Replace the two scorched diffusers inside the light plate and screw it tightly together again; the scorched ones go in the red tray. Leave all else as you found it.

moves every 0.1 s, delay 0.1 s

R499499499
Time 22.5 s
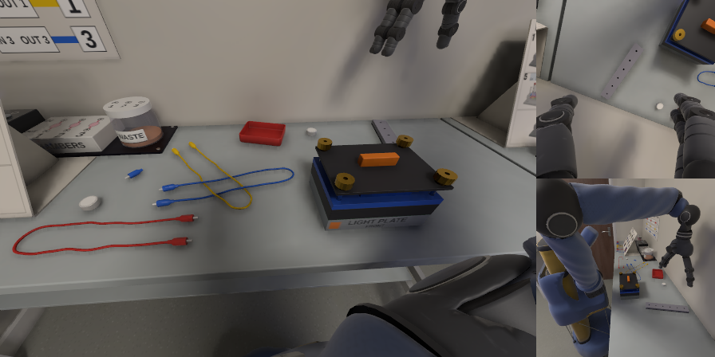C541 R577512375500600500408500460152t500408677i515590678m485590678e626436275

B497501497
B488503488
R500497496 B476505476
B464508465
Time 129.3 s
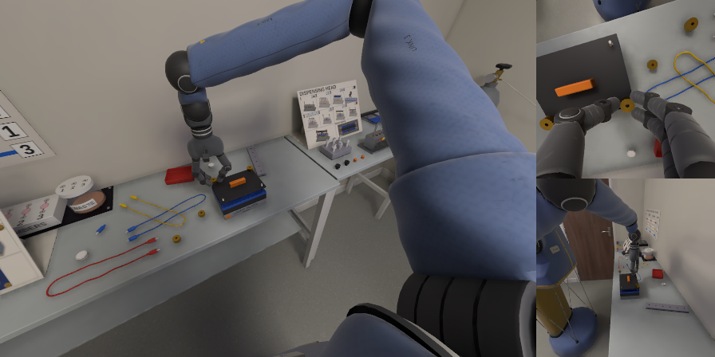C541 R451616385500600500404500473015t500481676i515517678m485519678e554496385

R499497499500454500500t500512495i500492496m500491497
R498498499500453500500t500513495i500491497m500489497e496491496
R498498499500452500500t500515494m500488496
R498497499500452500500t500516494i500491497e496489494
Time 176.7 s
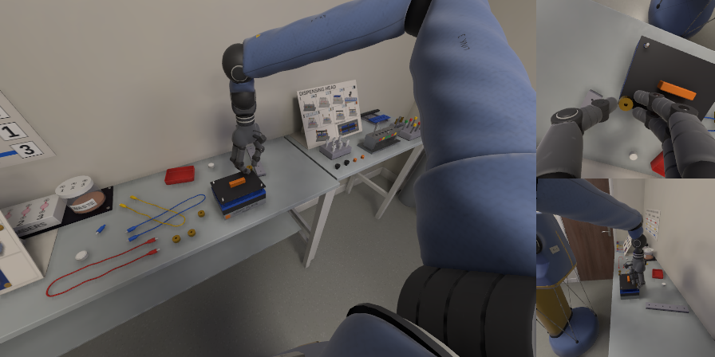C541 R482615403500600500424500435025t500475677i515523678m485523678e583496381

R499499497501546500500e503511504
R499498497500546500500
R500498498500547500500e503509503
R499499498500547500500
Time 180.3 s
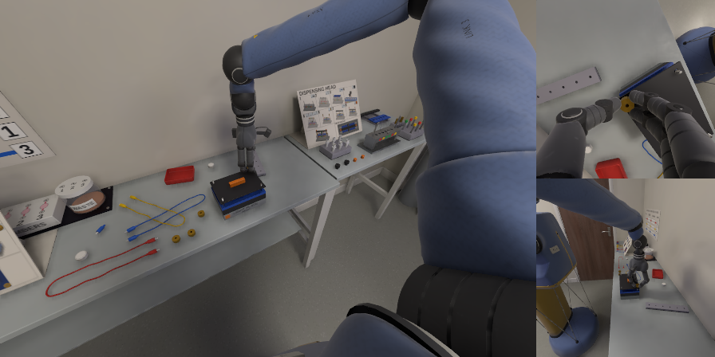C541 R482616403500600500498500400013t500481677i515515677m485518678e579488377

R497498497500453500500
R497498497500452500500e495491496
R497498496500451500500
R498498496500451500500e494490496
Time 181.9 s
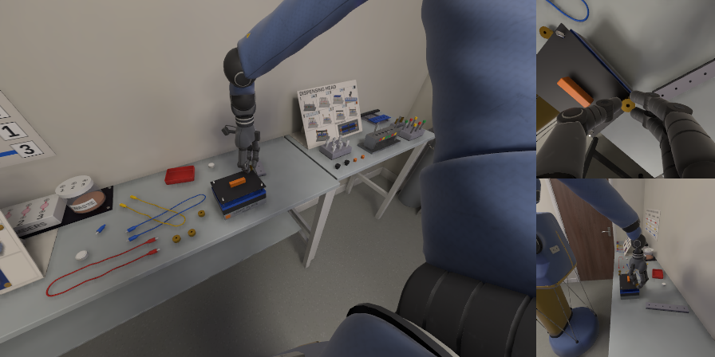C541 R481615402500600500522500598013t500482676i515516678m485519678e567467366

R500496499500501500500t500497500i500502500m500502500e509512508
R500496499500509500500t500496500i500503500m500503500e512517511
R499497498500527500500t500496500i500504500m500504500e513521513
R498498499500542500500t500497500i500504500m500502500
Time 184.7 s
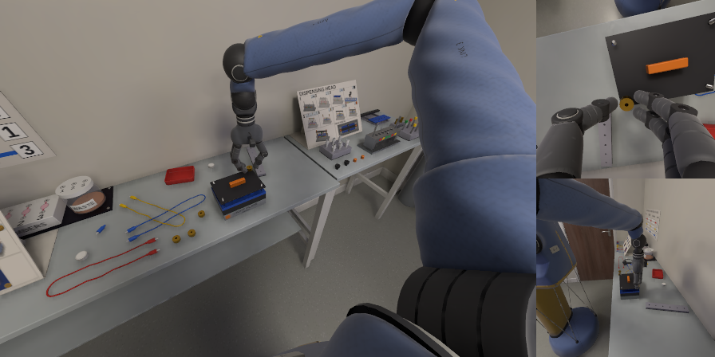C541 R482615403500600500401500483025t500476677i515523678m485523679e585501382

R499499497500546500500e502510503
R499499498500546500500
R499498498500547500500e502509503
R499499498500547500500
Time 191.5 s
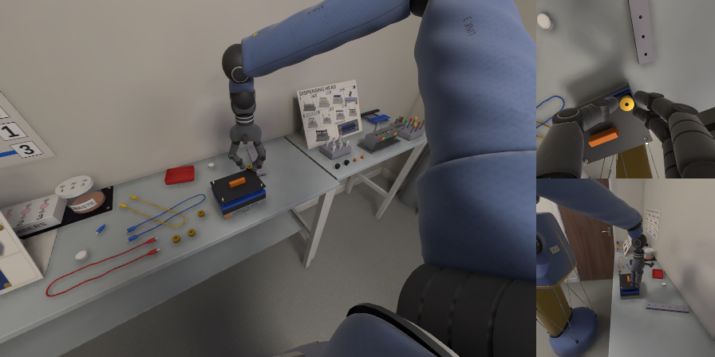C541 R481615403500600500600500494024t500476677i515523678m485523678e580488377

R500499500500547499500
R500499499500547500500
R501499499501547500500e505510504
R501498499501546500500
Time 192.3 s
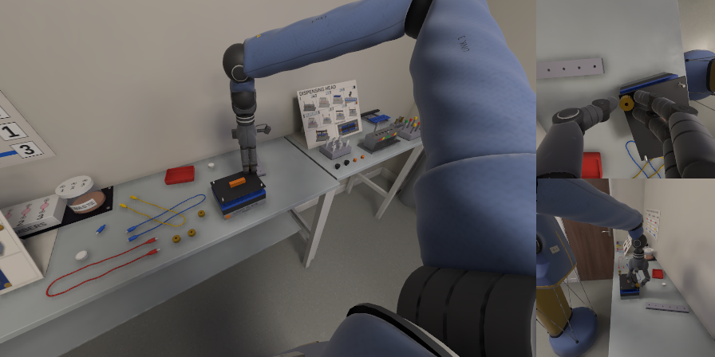C541 R482615403500600500507500400024t500476677i515523678m485523678e584497381

R500499498500546500500
R501498498500547500500e502509503
R501499498500547500500
R500499498500547500500
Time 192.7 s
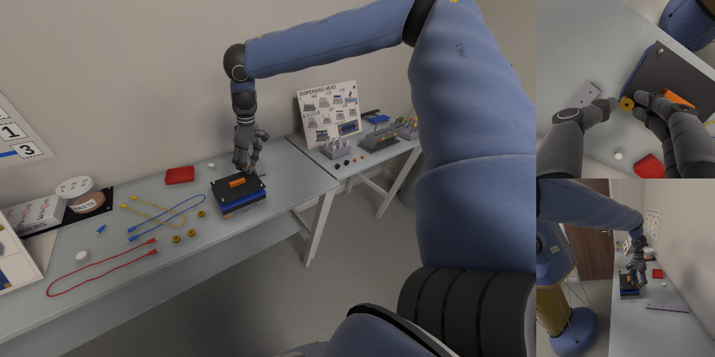C541 R482615403500600500439500421024t500476677i515523678m485523678e585501382

R500499498500546500500e501509503
R499498498500546500500
R499498497500547500500
R500499497500547500500e502508502
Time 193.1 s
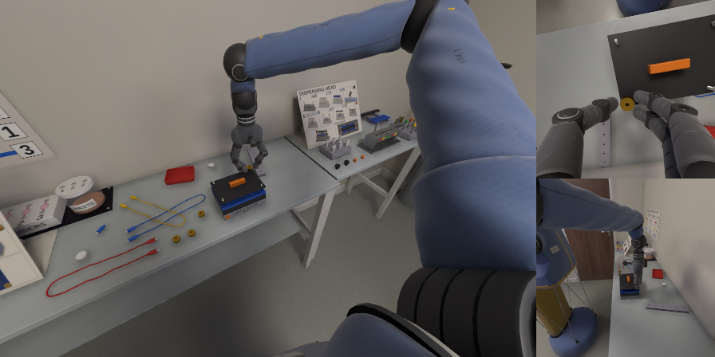C541 R482615403500600500402500480024t500476677i515523678m485523678e586504383

R500499497500547500500
R498498497500545500500
R498499498500544500500e500506502
R499499498500544500500e497490497
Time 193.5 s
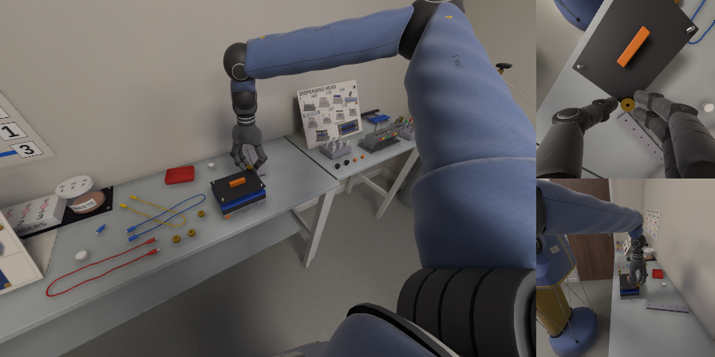C541 R482615402500600500413500550024t500476677i515523678m485523678e587508384

R499498498500544500500
R498497498500544500500e500503501
R499500499500531500500
R499499499
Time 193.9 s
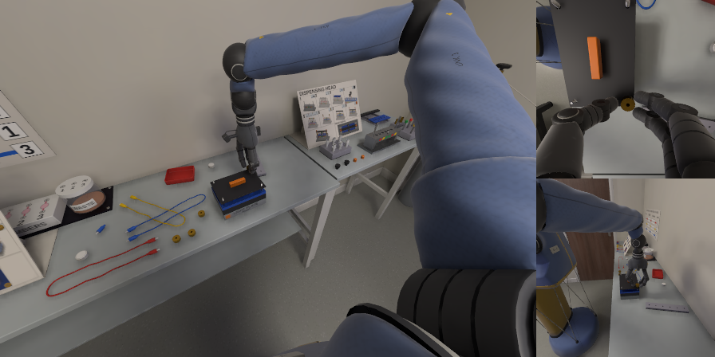C541 R482615402500600499464501593024t500476677i515523678m485523678e586506384

hold
hold
R499500498t500506499i500496500m500494499e499498500
R499501499500498500500e497495499
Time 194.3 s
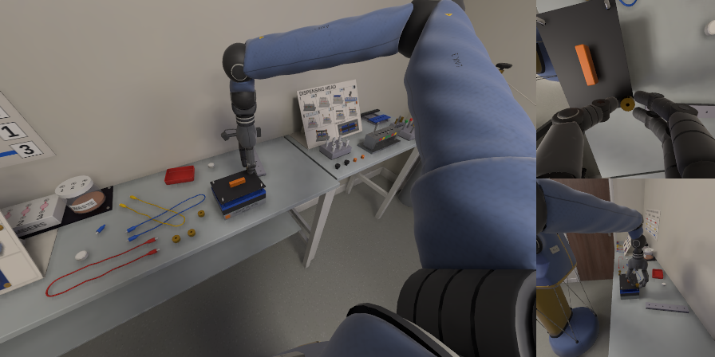C541 R482615402500600500474500597024t500476677i515523678m485523678e586506384

R500501499t500506500i500496501m500494500e498491497
R500500499500498500500t500502500i500496500m500501500e499492497
R500499499501497500500t500499500i500495500m500501500
R500498499501494500500t500503499i500498499m500497499
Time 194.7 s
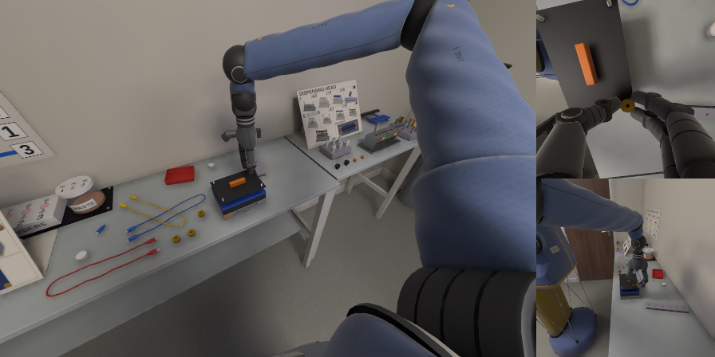C541 R482616402500600499472501596016t500481677i515519678m485519678e585502383

R500499499500479500500t500507497i500497498m500494498
R501499499500462500500e499495498
R501498499500455500500i500497499m500496499
R500498499500453500500t500508498i500496499m500495499e498492497
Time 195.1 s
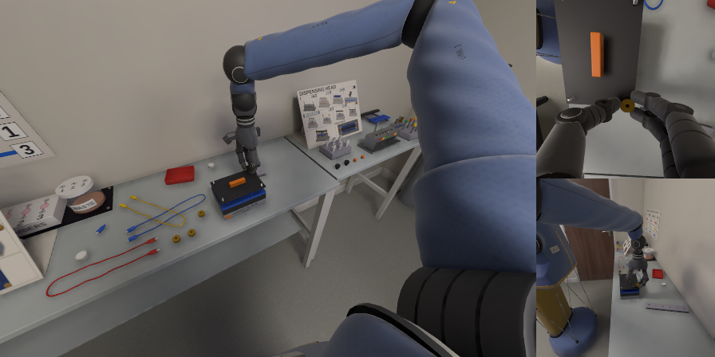C541 R482616402500600500442500582014t500481676i515517678m485518678e585500382

R500498500500453500500t500509497i500495498m500494498
R500498500500453500500t500510497i500494498m500493498
R500499500500454499500t500511496m500492498e496493498
R499498500500456499500i500494498m500492497
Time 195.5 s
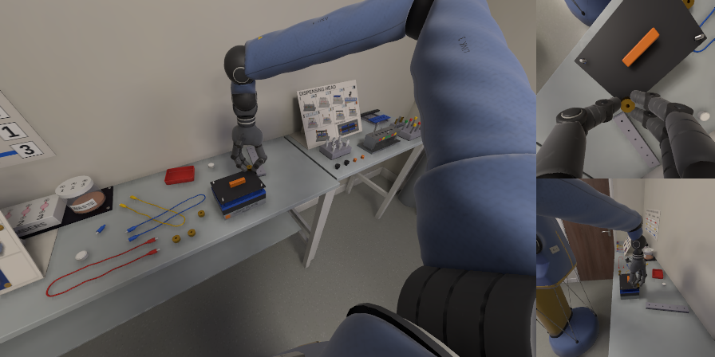C541 R483616403500600500403500523013t500482677i515517677m485518678e584497381

R499498500500457500500e499500500
R499498500500456500500
R499498500500454500500
R498498499500453500500e496494498
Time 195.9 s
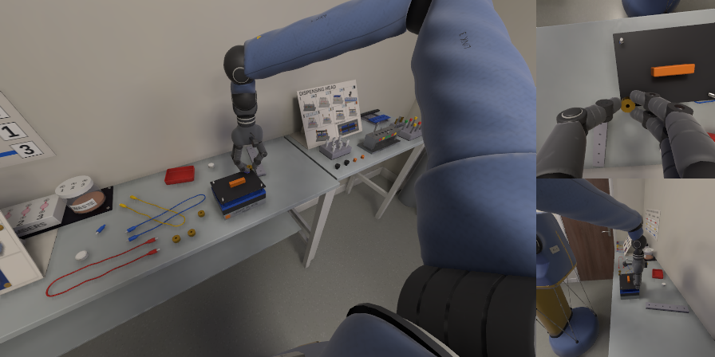C541 R483616403500600500410500456013t500482677i515517677m485518678e583494380

R498498499500453500500
R498498499500454500500e495492497
R498498499500454500500
R498498498500453500500e495491497
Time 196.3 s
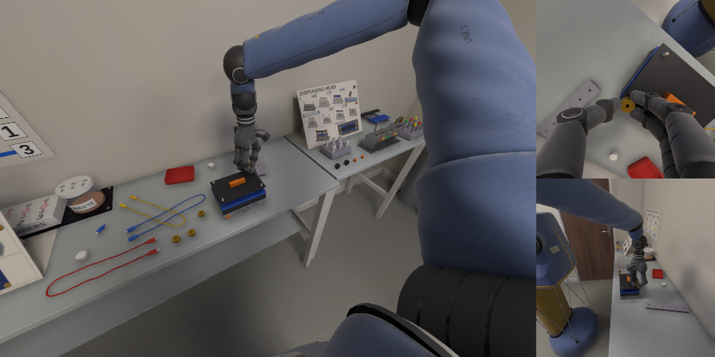C541 R482616403500600500461500408013t500482677i515516677m485518678e581490378

R498498498500453500500
R498498498500454500500e495491496
R498498498500454500500
R498498497500453500500e495491496
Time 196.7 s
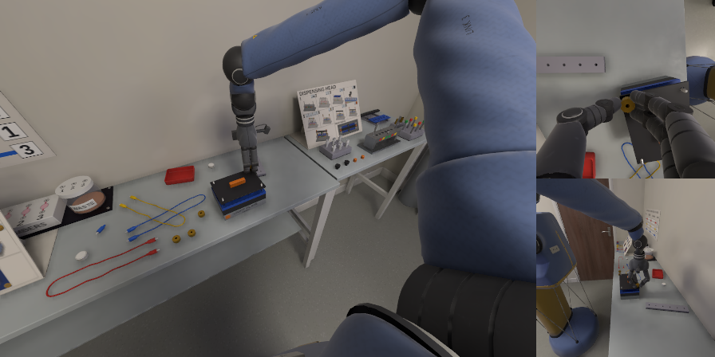C541 R482616404500600500532500405013t500482677i515516677m485518678e578486376

R498498497500453500500
R499498497500452500500e495490496
R499498497500452500500
R499498497500452500500e494490495
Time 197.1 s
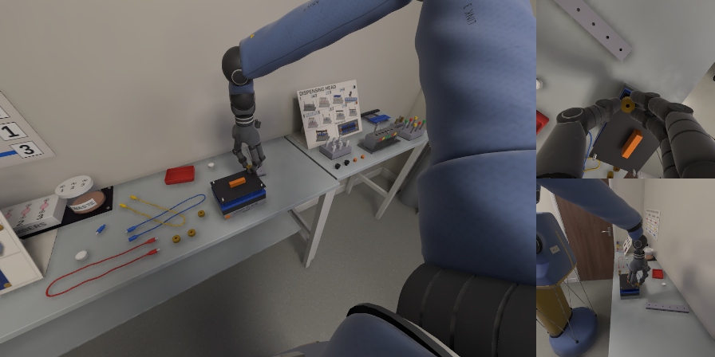C541 R481616403500600500587500451013t500482677i515516677m485518678e575481374

R500498497500451500500
R500498497500451500500e494490494
R500498497500451500500
R501498497500452500500e493489494
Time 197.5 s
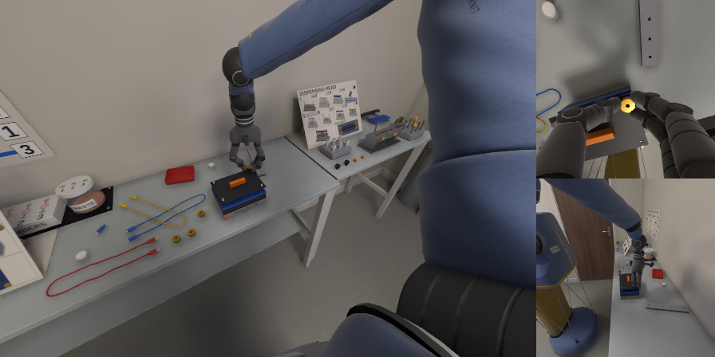C541 R481616403500600500597500524013t500482677i515516677m485518678e572475371

R501498498500452500500
R501498498500451500500
R501498498500451500500e491490493
R501498499500456500500t500508497i500496499m500494498
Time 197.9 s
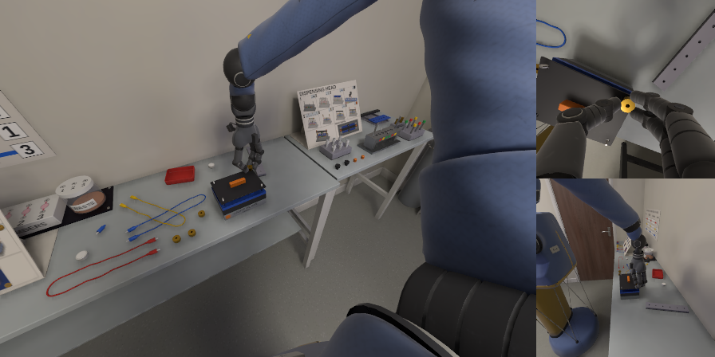C541 R481616402500600500555500584013t500482677i515516677m485518678e569470368

R501498499500476500500t500502499i500499500m500498500e498499500
R500498499t500499500i500501500m500501500e505508506
R500497499500501500500t500498500i500502500m500502500e508511507
R500496499500507500500t500497500i500504500m500504500e511515509
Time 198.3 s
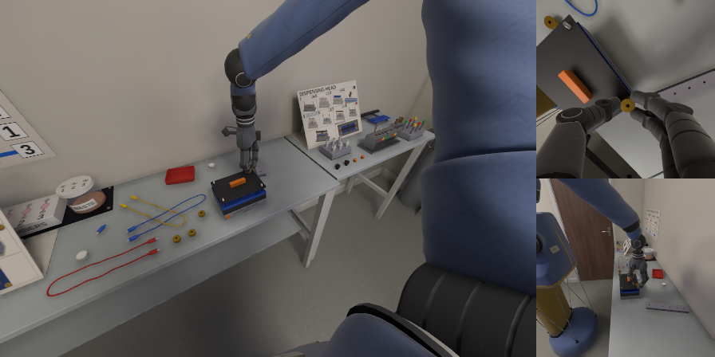C541 R482616402499600500517500598015t500480677i515517678m485519678e568468367

R499496499500525500500t500497500i500504500m500504500e513520512
R498498499500542500500
R498499499500548499500t500498500m500501500
R498498500500548499500i500501500
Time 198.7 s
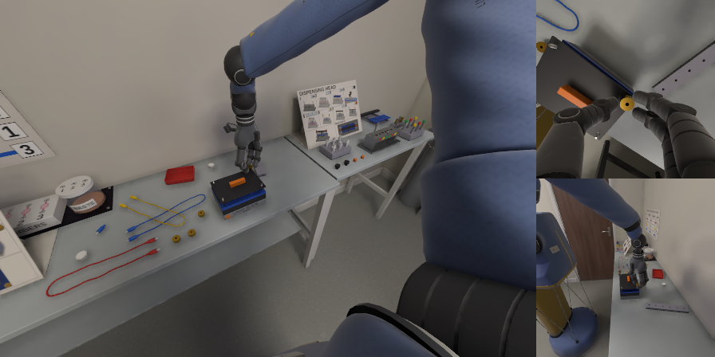C541 R481615402499600500551501586022t500477677i515521678m485522678e573475371

R498499499501548500500i500501500e506514508
R499499499501547500500i500501500
R500499499500547500500e505513507
R500499500500547500500
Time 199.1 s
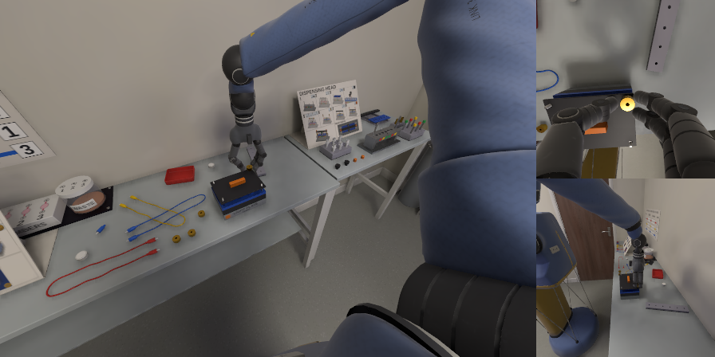C541 R481615403500600500596500529024t500476677i515522678m485523678e576480374

R499498500500547500500
R499499500500546500500e504512506
R500499500500546500500
R500498499501547500500
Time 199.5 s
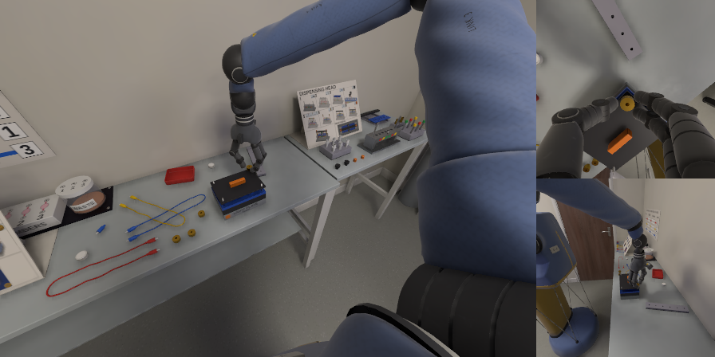C541 R481615403500600500594500466024t500476677i515523678m485523678e578485376

R501499499501547499500e504513506
R501499499500546500500e503510504
R500499499500546500500
R501499498500547500500
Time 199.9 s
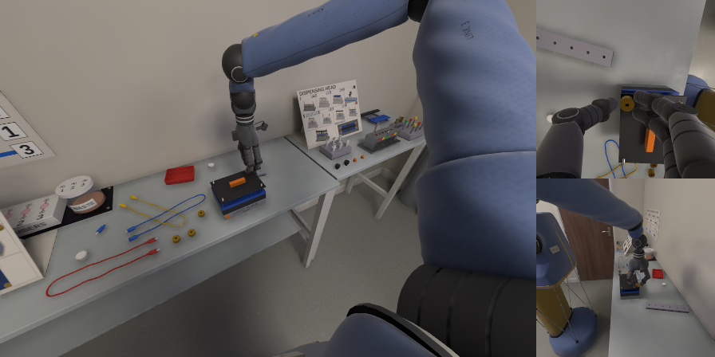C541 R482615403500600500548500413024t500476677i515523678m485523678e581490378

R501499498500547500500e504512505
R500498499500546500500
R500498498500546500500e502510504
R501499498500547500500
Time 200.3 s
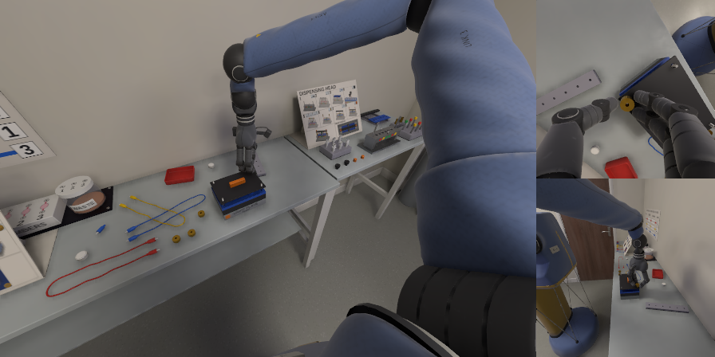C541 R482615403500600500470500405024t500476677i515523678m485523678e583495380

R500499498500547500500e503511504
R500499498500547500500
R499499497500546500500
R500499497500546500500e502509503
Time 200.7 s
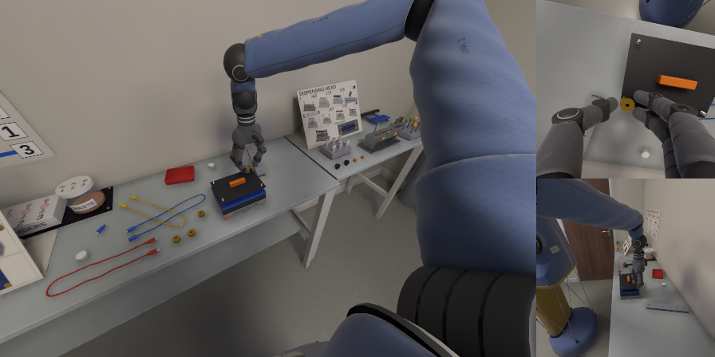C541 R482615403500600500414500449024t500476677i515523678m485523678e585499381

R500498498500547499500
R499498497500547500500
R499499497500546500500e503510503
R499499498500546500500
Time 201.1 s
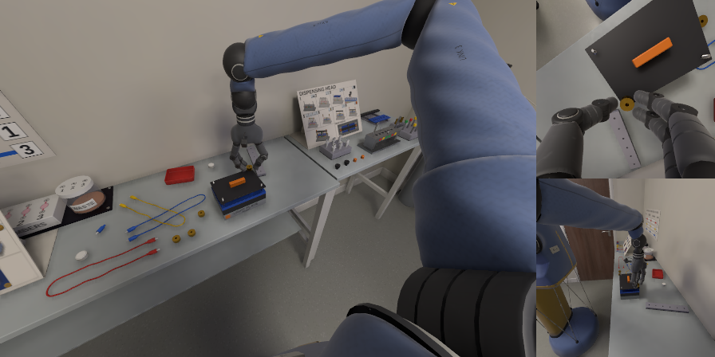C541 R482615403500600500402500518024t500476677i515523678m485523678e586503383

R498498498501547500500e501508503
R499499498501547500500
R499499498500546500500e501509503
R499499498500542500500
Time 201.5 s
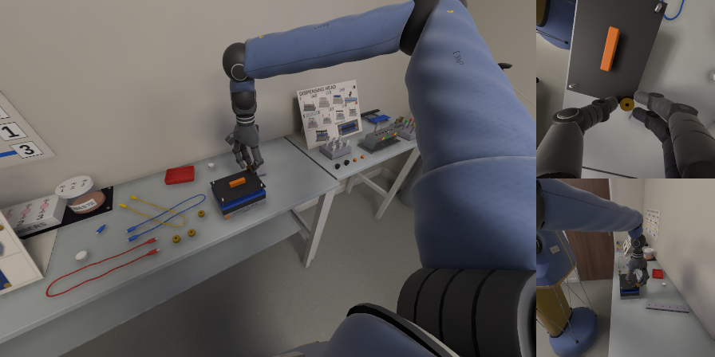C541 R482615402500600500438500579024t500476677i515523678m485523678e586506384

R498498498500525500500
hold
hold
hold
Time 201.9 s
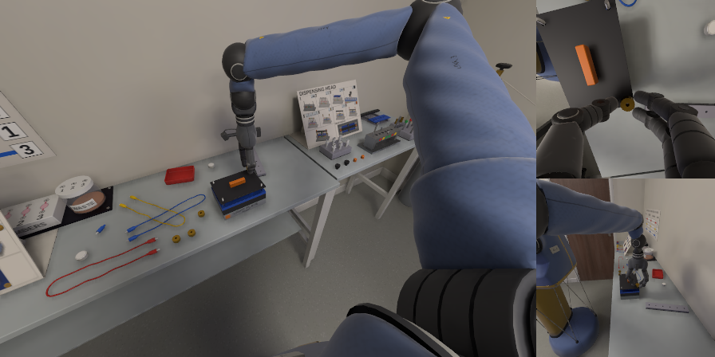C541 R482615402500600500474500597024t500476677i515523678m485523678e586507384

hold
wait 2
R499500499t500506499i500495500m500495500e499497499
R499501499500498500500e498493498
R499500499t500506500m500495500e498493498
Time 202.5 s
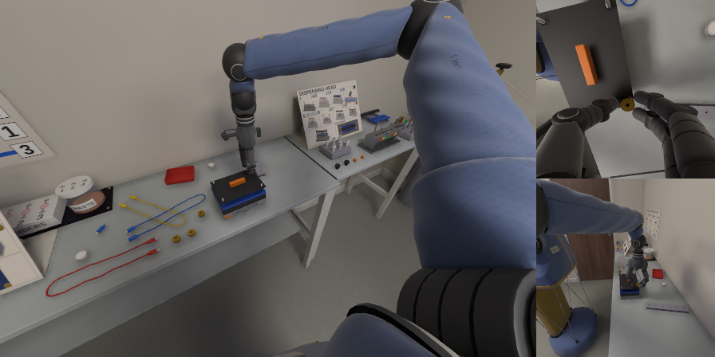C541 R482615402500600500474500596023t500477677i515522678m485522678e586506384

R500499499500498500500t500502500i500495500m500499500e499492497
R500498499500498500500t500499500i500495500e500495498
R500499499501494500500t500502500i500499500m500499500
R500499499500478500500t500506498i500498499m500495499
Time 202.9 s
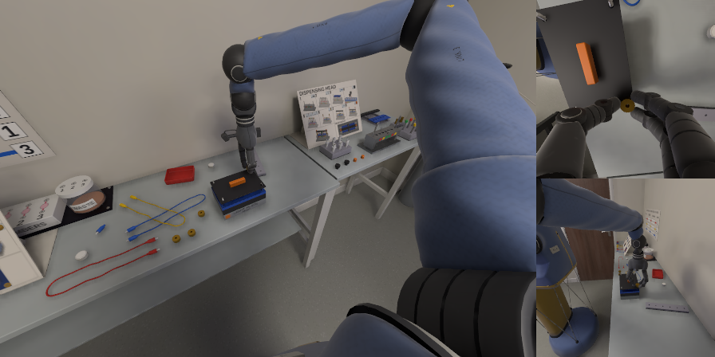C541 R482615402500600499470501595016t500480677i515517678m485519678e585502383

R501498499500462500500t500509497i500496498m500493498e500496498
R501498500500454500500t500510496i500494497m500493497
R500498499500452500500t500511496i500493497m500493497e498493498
R500498500500453500500t500512495i500492497m500493497
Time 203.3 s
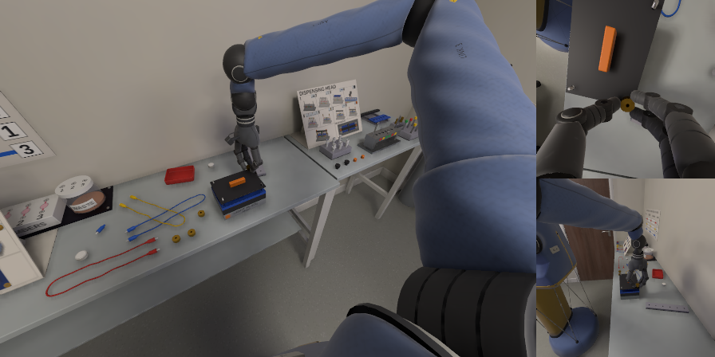C541 R482615402500600500428500569014t500481677i515517678m485518678e585500382

R500498500500453500500e498492497
R499498500500452500500
R499498500500453500500t500511496e497492497
R499497500500454500500
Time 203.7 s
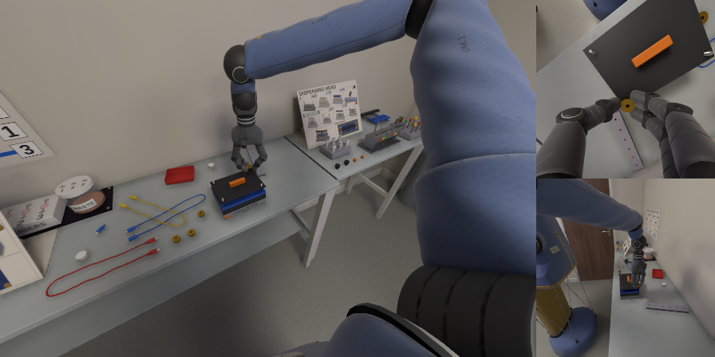C541 R483616403500600500400500503013t500482676i515517678m485517678e583497381

R499497500500455500500e499499500
R499498500500456500500
R498498499500455500500
R498498499500453500500
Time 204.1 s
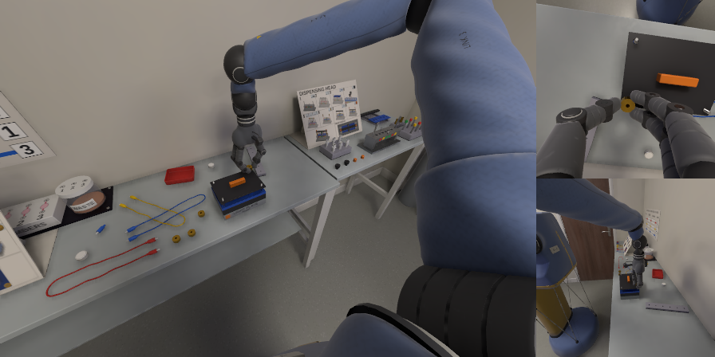C541 R482616403500600499422500438013t500482676i515517678m485518678e583494380

R498498499500453500500e495491497
R498497499501453500500
R498497499501453500500
R498498498500452500500e495491496
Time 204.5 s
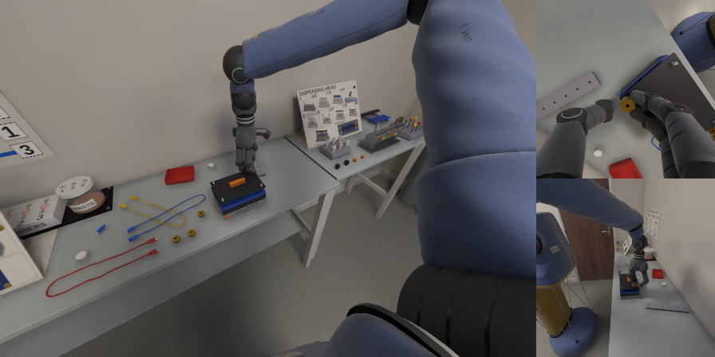C541 R482616403500600500474500404013t500482677i515517678m485518678e580490378

R498498498500453500500
R498497498500453500500
R499497498500453500500e494490496
R499498498500452500500
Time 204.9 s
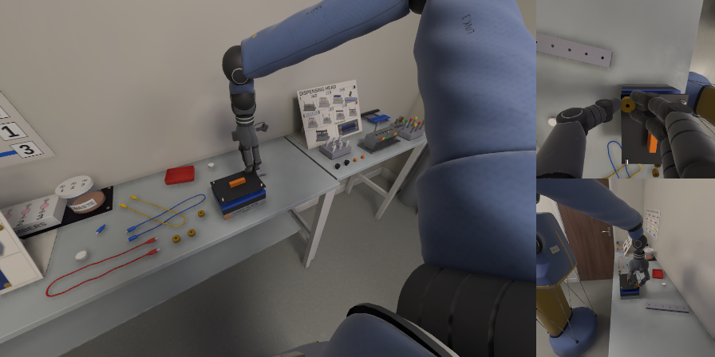C541 R481615404500600500553500415013t500482677i515517678m485518678e578486377

R499497497500453500500
R499498497500453500500e494490495
R499498498500452500500
R499497498500453500500
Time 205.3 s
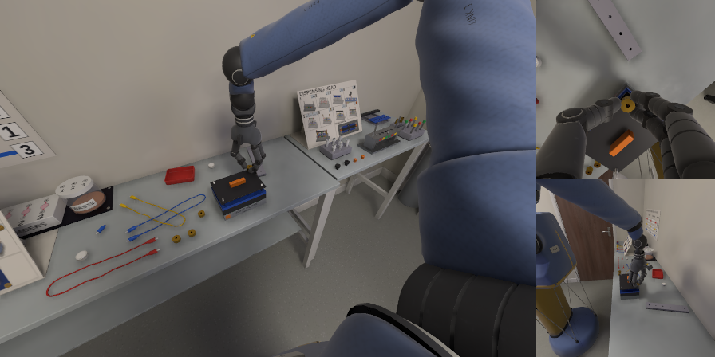C541 R481616403500600500596500472013t500482676i515517678m485518678e575481374

R500498498500453500500e494490495
R500499498500453500500
R500498498500453500500
R501498498500459500500
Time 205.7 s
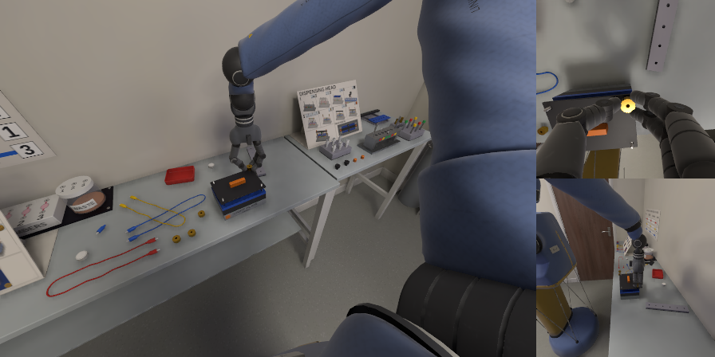C541 R481616403500600500590500544013t500482676i515517678m485518678e572475371

R500496498500477500500
R500495499e503504502
hold
R500499499500500500500
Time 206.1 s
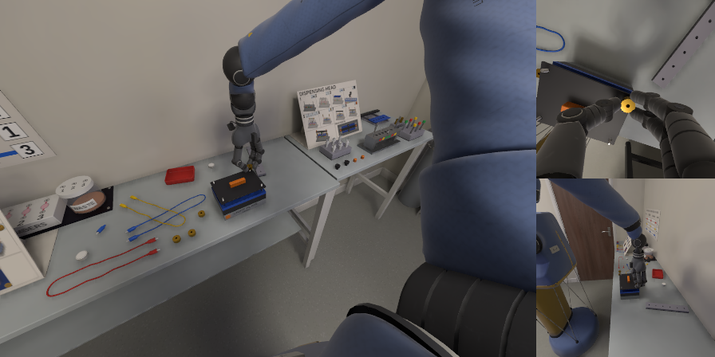C541 R481615402500600500567500575013t500482676i515517678m485518678e572474370

hold
hold
R499493499500501500500e504504502
R499487498500503500500e508507503
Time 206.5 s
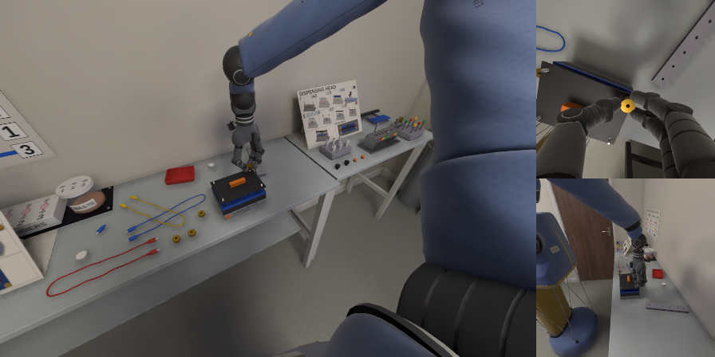C541 R481615402500600500567500575013t500482676i515517678m485518678e572474370

R496484493501510500500e512514507
R491484486500519500500e512524513
R481489473500526500500e505531518
R473494461500530500500e490523515
